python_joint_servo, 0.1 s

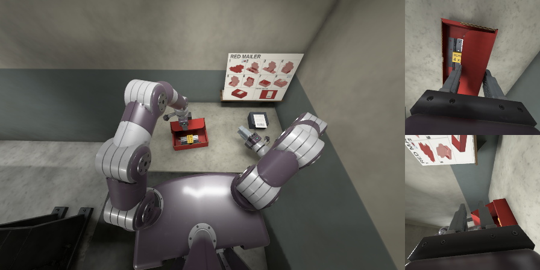R joints 55 52 48 90 -83 -90 -102, 402 -308 177, 88 47 -2, 0 -3 -100, 30. L joints -21 36 25 83 -6 27 -64, 492 20 177, 15 0 -99, 99 0 15, 49. Torso joints 795. Base. Camera -2 -24 858, 51 -7 -86, -14 -99 -1
right.servo_j([0.961, 0.909, 0.838, 1.569, -1.448, -1.564, -1.776])
right.gripper.move(0.030)
left.servo_j([-0.373, 0.627, 0.441, 1.456, -0.098, 0.477, -1.117])
left.gripper.move(0.049)
torso.move(0.795)
base.move(0.000, 0.000, 0.000)

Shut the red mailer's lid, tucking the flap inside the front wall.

right.servo_j([1.048, 0.877, 0.799, 1.571, -1.381, -1.480, -1.670])
left.servo_j([-0.384, 0.623, 0.476, 1.488, -0.117, 0.416, -1.089])
left.gripper.move(0.048)
base.move(0.000, 0.000, -0.001)
